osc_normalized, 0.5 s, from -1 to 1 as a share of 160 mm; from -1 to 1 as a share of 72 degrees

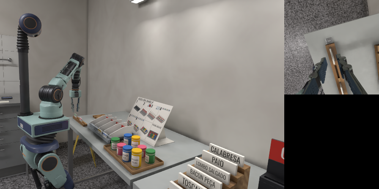R 417 407 951, 0 0 -100, 98 -20 0, 30. Base. Camera -477 -1231 1382, 74 66 -14, 67 -74 5

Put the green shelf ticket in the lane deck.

[0.005, -0.004, -0.186, 0.000, 0.000, 0.000, 0.76, 0.000, 0.000, 0.000]
